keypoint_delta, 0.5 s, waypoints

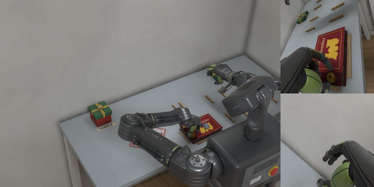R 363 1259 1617, -22 82 53, -52 -55 65, 40, tips 14 19 125, 24 75 125, 6 75 126, -10 40 66, -21 40 59. L 248 1405 1370, 0 100 1, -49 1 -87, 8, tips 5 -31 123, 26 -64 124, 7 -45 69, -10 -41 62, -21 -41 56. Base. Camera 2250, 0 64 77, 100 0 0

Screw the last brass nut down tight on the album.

R501500499497497504502502498t500500500i500500501m501500500r500500500l500500500 L500500499505499508497499494t512487496i491514496m500500499r500500499l500500500 B500500500
